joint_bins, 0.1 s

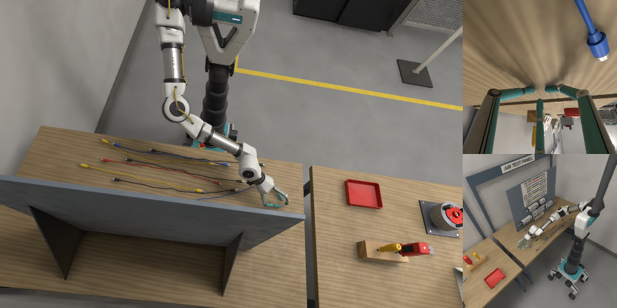R joints 58 -5 -105 67 45 -22 -36, 544 383 817, 22 70 -68, -72 59 37, 25, tips 0 -18 199, 17 10 199, -16 10 199. Torso joints 462. Base. Camera 911 23 1964, -45 7 -89, -10 99 13

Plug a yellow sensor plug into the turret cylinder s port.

130 130 129 132 127 125 130 37 128 128 128 128 128 128 128 128 128 128 128 128 128
